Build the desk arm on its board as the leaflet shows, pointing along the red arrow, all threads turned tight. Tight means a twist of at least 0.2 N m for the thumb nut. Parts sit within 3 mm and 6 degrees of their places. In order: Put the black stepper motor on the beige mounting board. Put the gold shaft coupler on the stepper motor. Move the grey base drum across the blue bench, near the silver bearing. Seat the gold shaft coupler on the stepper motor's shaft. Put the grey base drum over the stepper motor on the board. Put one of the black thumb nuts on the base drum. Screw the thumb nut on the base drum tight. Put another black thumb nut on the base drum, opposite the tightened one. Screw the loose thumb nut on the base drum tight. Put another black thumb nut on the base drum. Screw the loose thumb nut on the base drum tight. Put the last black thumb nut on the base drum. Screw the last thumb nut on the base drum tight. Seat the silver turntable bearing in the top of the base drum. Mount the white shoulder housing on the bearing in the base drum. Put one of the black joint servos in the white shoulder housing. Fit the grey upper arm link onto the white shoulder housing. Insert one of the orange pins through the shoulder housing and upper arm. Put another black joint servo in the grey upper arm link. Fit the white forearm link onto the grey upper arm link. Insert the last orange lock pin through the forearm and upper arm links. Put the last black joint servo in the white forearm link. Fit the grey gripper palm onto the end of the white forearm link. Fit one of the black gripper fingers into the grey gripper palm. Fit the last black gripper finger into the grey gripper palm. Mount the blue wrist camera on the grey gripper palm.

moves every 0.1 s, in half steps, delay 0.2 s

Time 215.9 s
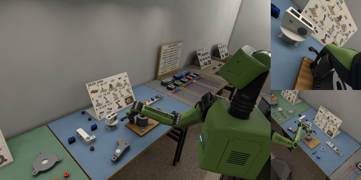C528 R499696498518598511449500586015t515527624i515569625m507545570r490542562e575662457

Rt494509500i505492500
Rt503511499i497490498
Rt510513499i494487497
Rt511508499i494490497
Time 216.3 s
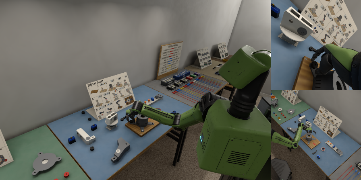C528 R499696498518598511449500586006t499532624i531563625m506545570r490542562e575662457

Rt511507499
Ri494491497
Rt511507498
Rt512508497i494491496
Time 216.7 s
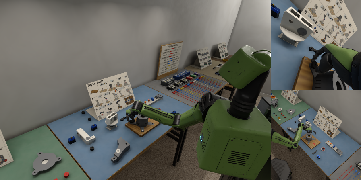C528 R499695499518598511449500586002t503536624i528560626m506545570r490542562e575662457

Rt512509497i494490496
Rt512510497i493489496
Rt511511496
Rt510512496i496488496
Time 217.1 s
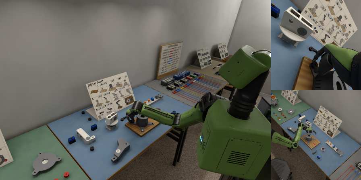C528 R499696499518598511449500586006t507533624i523563626m506545570r490542562e575662457

Rt505499500i497500499
Rt504497500i498502499
Rt502495500i499504500
Rt498496500i502503500
